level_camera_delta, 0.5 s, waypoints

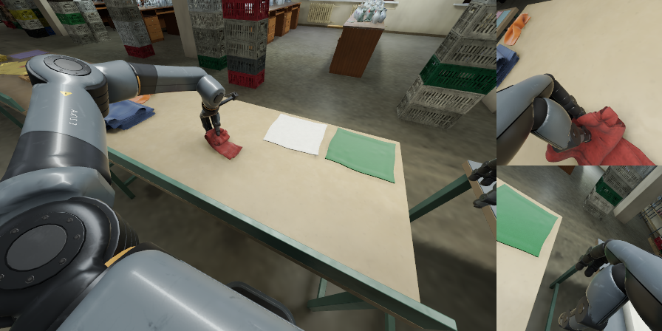R 528 314 210, 0 100 0, 69 0 72, 70, tips 17 4 123, 27 90 125, 6 90 124, -16 90 121. L -148 457 622, 12 98 -15, 59 -19 -78, 6, tips 16 -29 124, 24 -52 125, 6 -53 127, -13 -49 122. Base. Head 24 48. Camera 1314, 0 74 67, 100 0 0

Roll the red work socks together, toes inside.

R500500500500500500501t500500500i500501500m500500500r500500500 L503494554518518511494t506459481i498524488m500516491r500501499 B500500500 E500500
